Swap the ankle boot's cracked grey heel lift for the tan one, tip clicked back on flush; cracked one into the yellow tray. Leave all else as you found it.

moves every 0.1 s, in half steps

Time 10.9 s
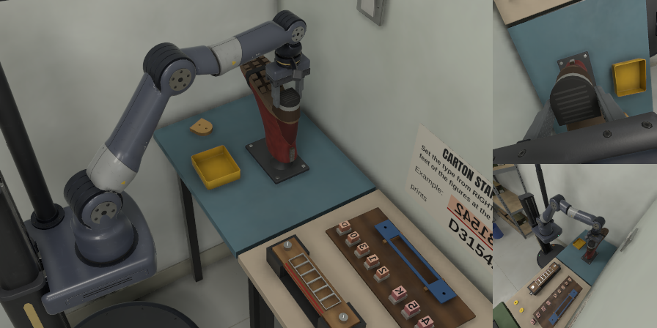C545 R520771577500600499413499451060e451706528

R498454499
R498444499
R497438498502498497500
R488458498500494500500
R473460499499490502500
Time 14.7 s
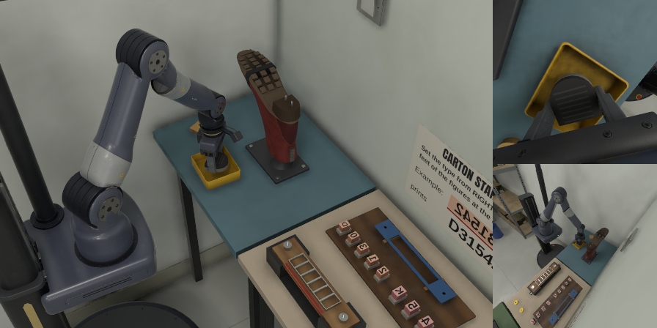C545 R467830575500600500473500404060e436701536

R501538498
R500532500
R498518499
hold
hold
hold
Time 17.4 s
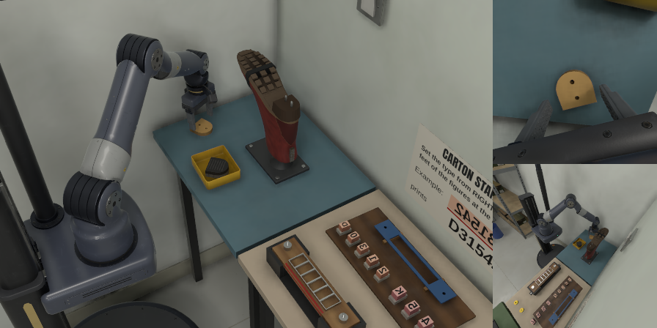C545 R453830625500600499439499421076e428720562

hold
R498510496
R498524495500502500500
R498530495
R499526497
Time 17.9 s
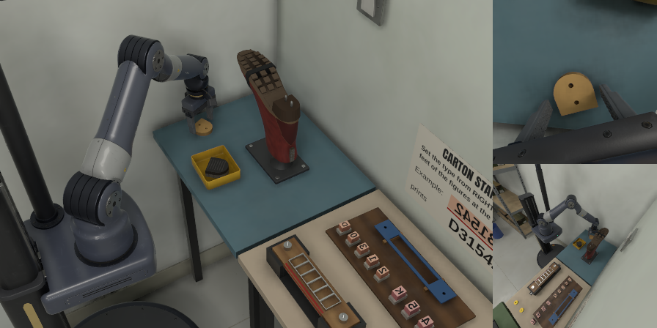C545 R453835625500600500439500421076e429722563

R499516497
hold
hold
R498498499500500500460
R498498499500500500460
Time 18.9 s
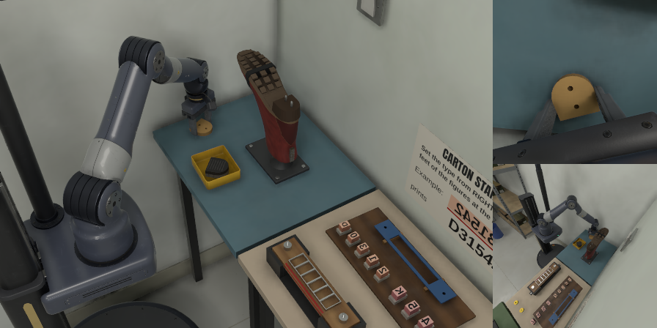C545 R453837625500600500438500421059e429723564

R501480498
R501458498500502500500
R500430496500506500500
R500408491500508500500
R504396484500508500500
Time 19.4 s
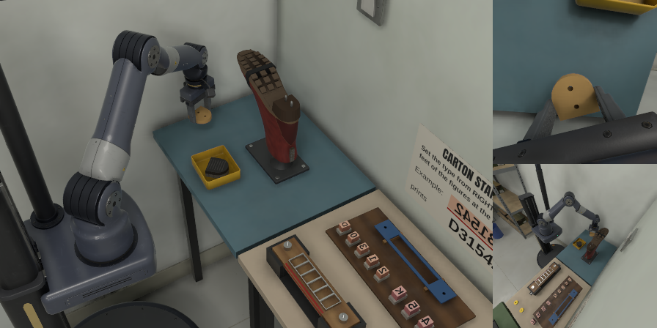C545 R453820624500600500435500424059e427716559

R506392481500508500500
R509394473500510500500
R513396466500510500500
R518398460498508499500
R524402454498508499500
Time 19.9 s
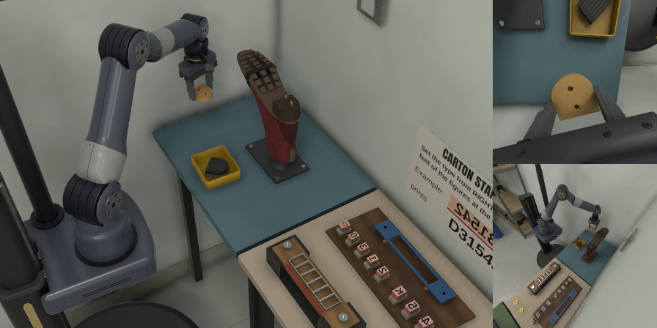C545 R457792616500600500429500429059e424702545

R530408448500510500500
R535414442499510502500
R544422438499510502500
R553428436500510500500
R561436433500508500500
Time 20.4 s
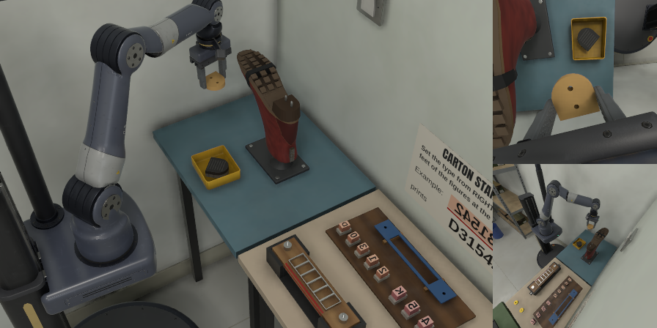C545 R469770600500600501423500436059e424694531

R568444433498508499500
R576454435498510499500
R583460439500510500500
R590470443500510500500
R594478448498508499500
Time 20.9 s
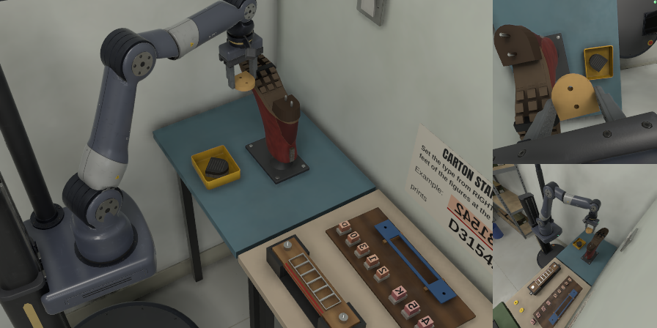C545 R492759584499600500418499443059e431693524

R598486457499508497500
R602494466501510498500
R600508474500510500500
R588520483500508500500
R559526490501506498500
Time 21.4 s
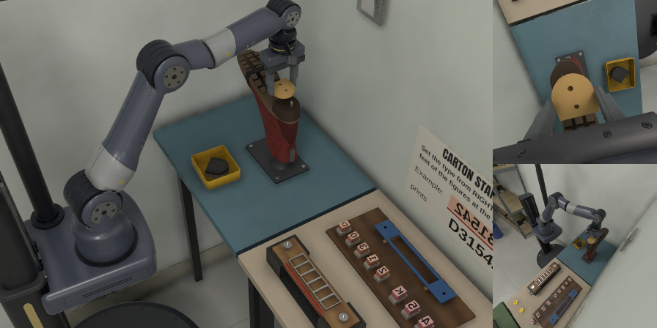C545 R518761577499600500413499450059e448703527

R530526496
R510516499
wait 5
R497498498
hold
hold
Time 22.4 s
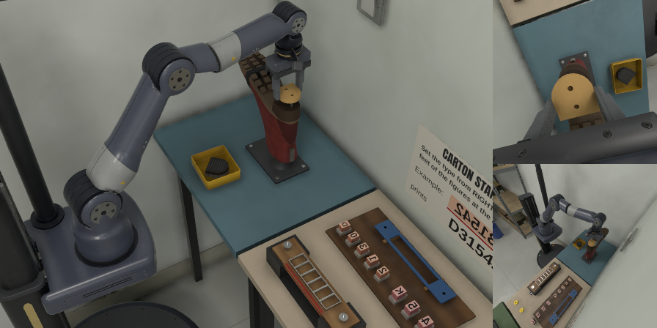C545 R520764577500600500413500451059e450706528

R498498496
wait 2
R498502499500502500500
R497508498
R497510498
R498508499
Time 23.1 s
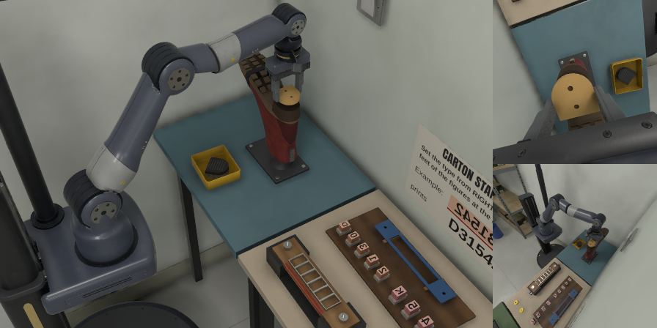C545 R520766577500600500413500451059e450706528

R498508499
R499510497
R498510496
R498510496
R498508499
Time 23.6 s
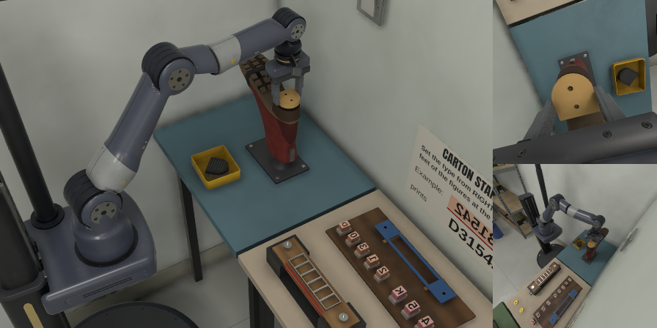C545 R520769577500600500413500451059e450706528

R498510499
R498510496
R498508496
hold
hold
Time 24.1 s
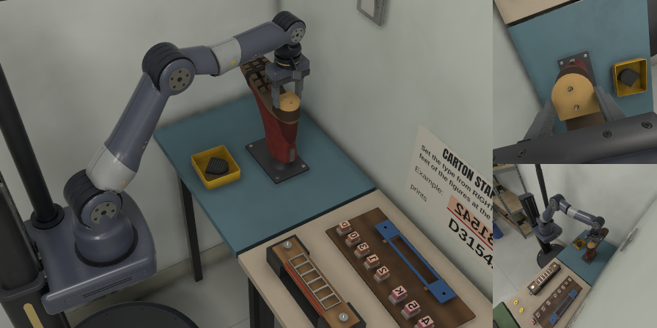C545 R520771577500600500413500451059e450706528

R499500497500500500516
hold
hold
hold
R497494498
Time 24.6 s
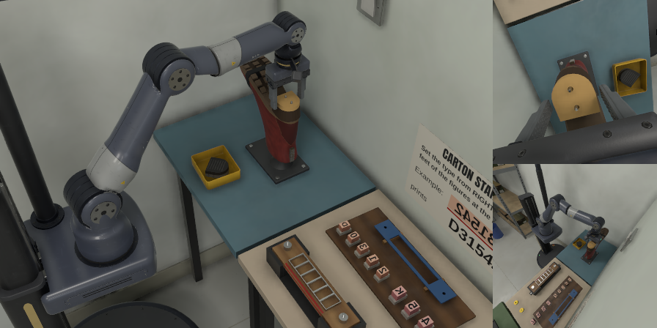C545 R520772577500600500413500451075e451706528

R497480498
R497464498
R495458497500498500500
R486458497500496500500
R458458497500490500500
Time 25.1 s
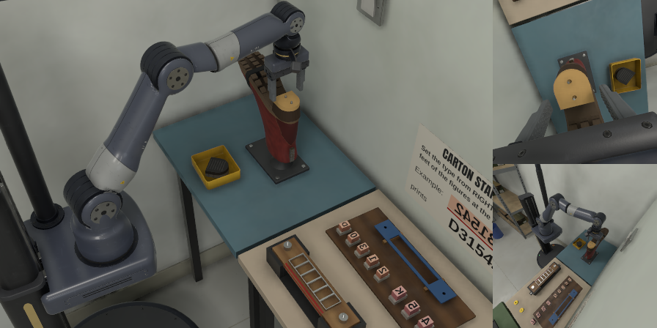C545 R518763577500600500413500450075e449705528

R431462496500484500500
R409474494500480500500
R400490494500478500500
R397510495500476500500
R402530495499476502495
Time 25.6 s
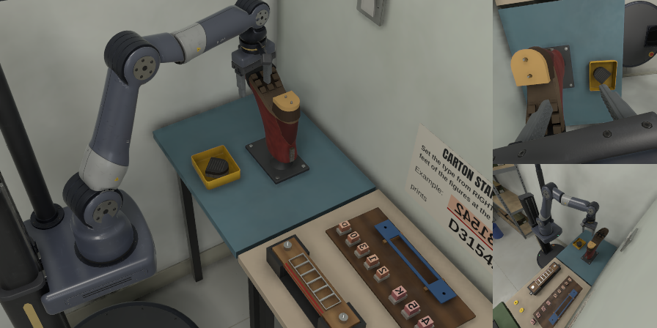C545 R495759576501600500424501435075e431692520

R412550496499478502500
R424566496500478500500
R436578496500478500500
R446586497502478501500
R460592498502476501500
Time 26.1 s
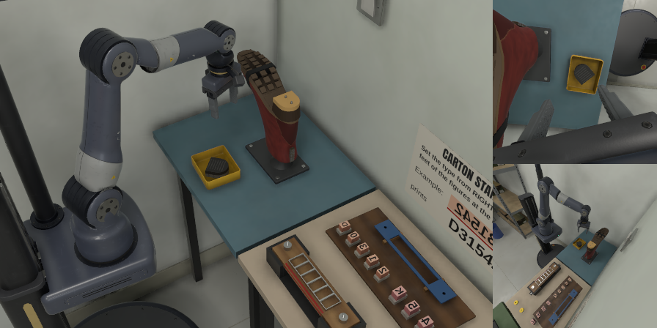C545 R475778576500600500440500420070e422688517

R467596497500476500500
R473598499499478502500
R478600499499478502500
R483600497500478500500
R488600498501478498500
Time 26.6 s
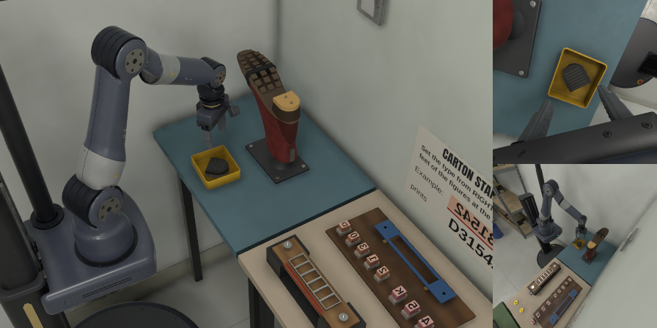C545 R468806576500600499458499409070e427692525

R492594498502478501500
R495584497502480501500
R499562497500486500500
R498538499500492500500
R500516500
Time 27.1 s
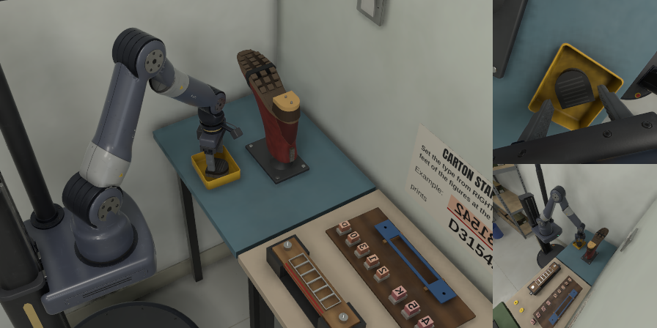C545 R467826576500600500473500404070e435700535

hold
R499498497
R499498497
R499500497
R500512500
R500522500
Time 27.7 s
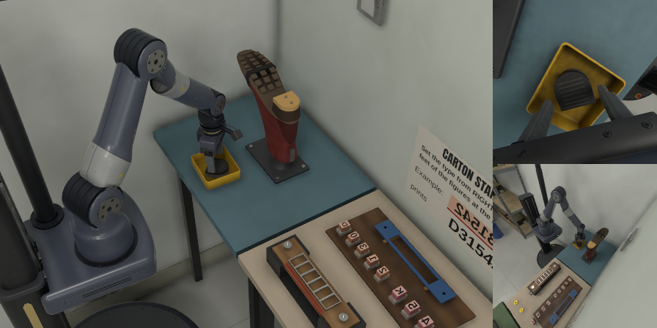C545 R467828575500600500473500404070e435701536

R500526500
R499524497
hold
R499502497
R499500497501500498460
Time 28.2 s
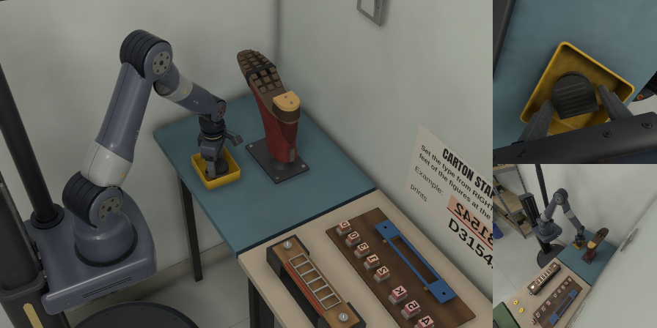C545 R467832576500600500473500404070e437703538

R499500497500500500460
R498498499500500500460
R501498498500500500460
R499498497500500500490
R499488497500500500490
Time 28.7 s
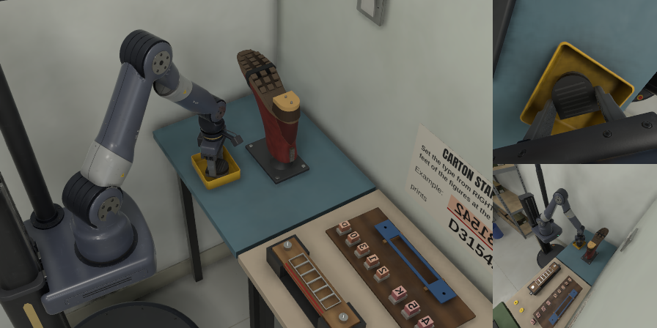C545 R467833576500600500473500404060e437703538

R498470499500502500490
R501446498500508500500
R504422498500514500500
R506406497500520500500
R506398497500522500500
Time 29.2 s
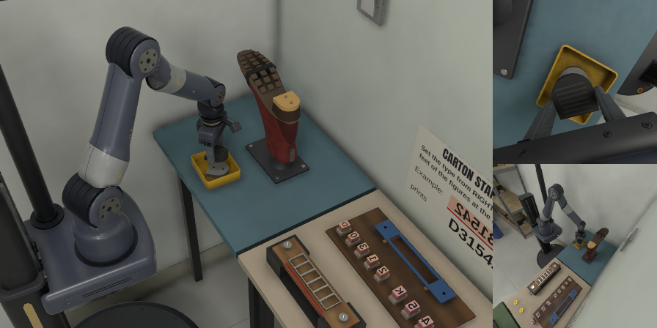C545 R468816576500600500464500407060e431696530

R511396497500522500500
R517394498500522500500
R523396499500522500500
R528400500500522500500
R535400499500524500500
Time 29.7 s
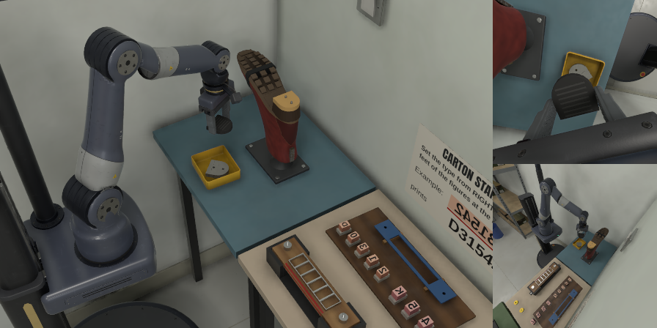C545 R473788576500600500445500416060e423689519

R542404499500522500500
R552410497500522500500
R563418499500522500500
R573428500500522500500
R584438502500522500500
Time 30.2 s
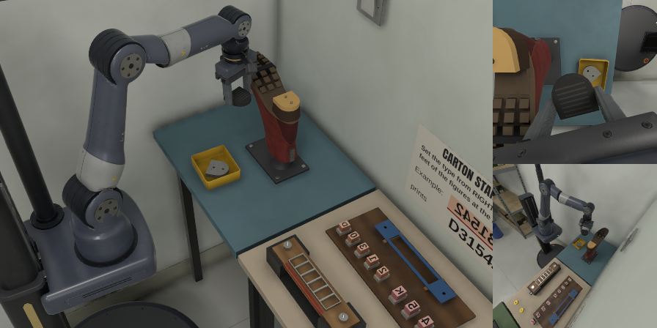C545 R488764576500600500429500430060e428690519

R592458499500522500500
R601476500500522500500
R598498501501522498500
R591518501501520498500
R567526499500516500500
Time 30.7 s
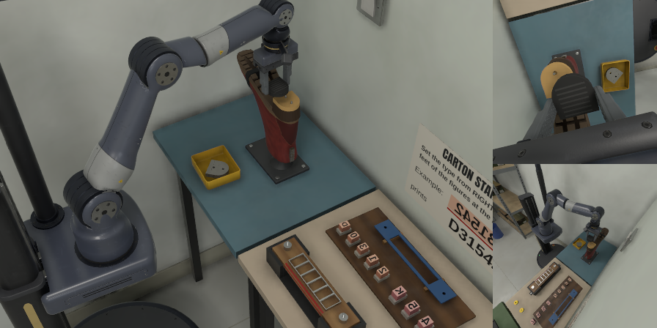C545 R514759577500600500416500446060e446702526

R542530499500512500500
R517520498501508498500
hold
hold
hold
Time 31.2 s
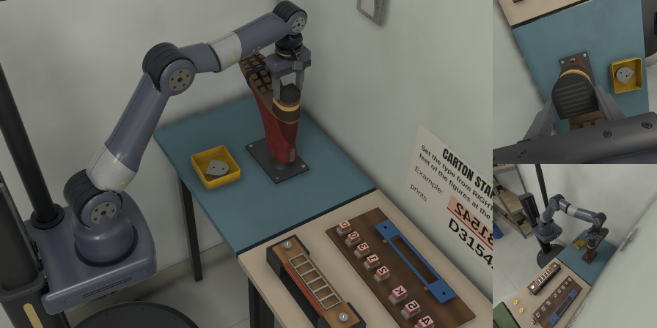C545 R520764577500600500413500451060e451706528

R498500499
R498506499
R497514501
R497516501
R498518499
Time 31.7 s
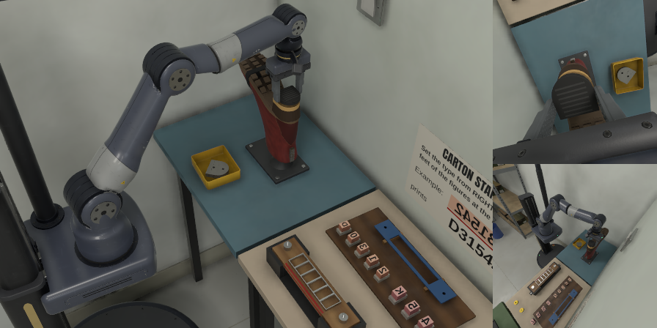C545 R520767578500600500413500451060e451706528

R498518499
R499524497
R499532497
R498540499
R498546499
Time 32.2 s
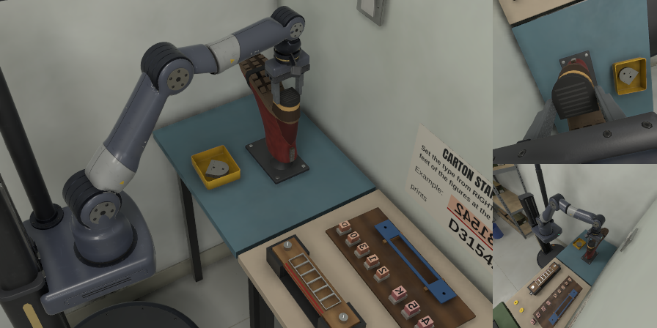C545 R520768578501600501413502451060e450706528

R499546497
R499546497
R499544497
R498532499
R498518499
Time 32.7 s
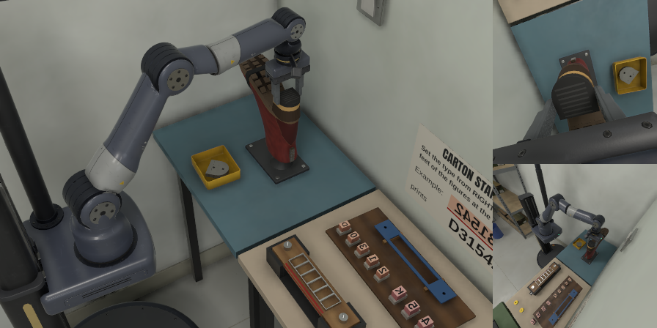C545 R520768578501600502413502451060e450706528

R498506499
R499496497
R499494497
hold
R498492499
hold
R499498497500500500500
hold
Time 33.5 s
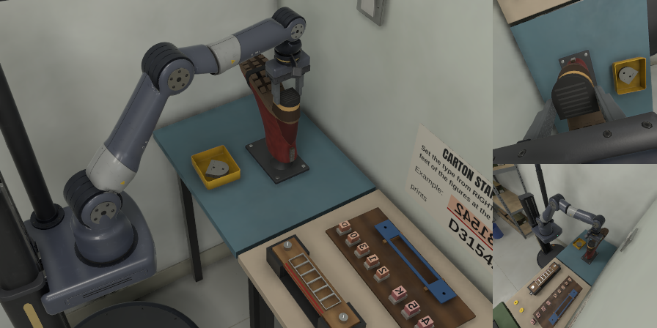C545 R520768578501600501413501451060e450706528

hold
hold
R499498497500500500521
hold
hold
hold
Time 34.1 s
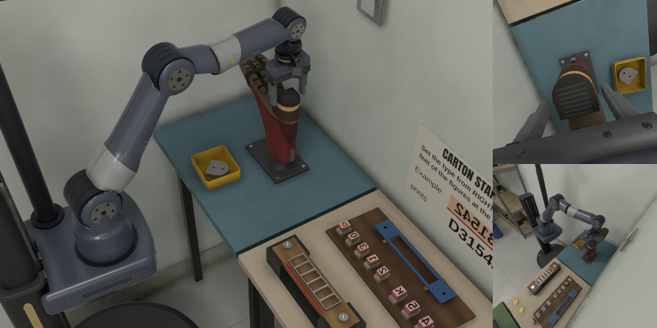C545 R520768578501600501413501451081e450706528

hold
R497482498497500501500
R498462499
R498442499
R499426497
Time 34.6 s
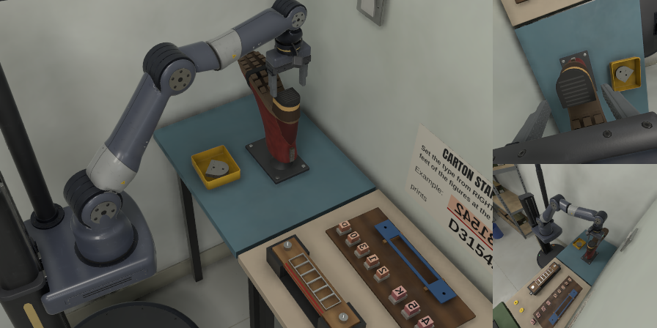C545 R520759578500600500413500451081e451706528

R498434496
R498454496
R499474497
hold
hold
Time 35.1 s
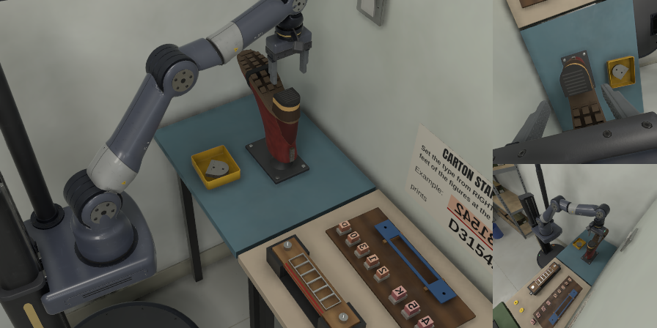C545 R520750578500600500413500451081e452708529

hold
hold
hold
hold
hold
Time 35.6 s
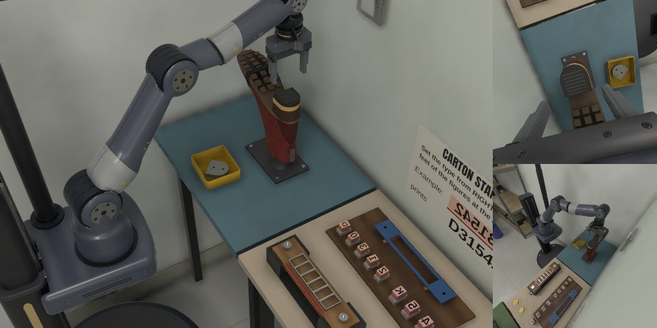C545 R520750578500600500413500451081e452708529

hold
hold
hold
hold
hold
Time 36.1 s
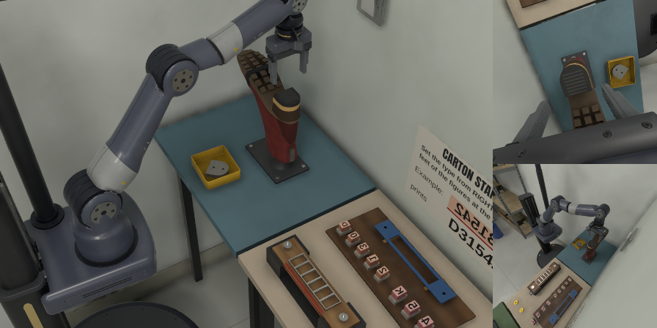C545 R520750578500600500413500451081e452708529

done
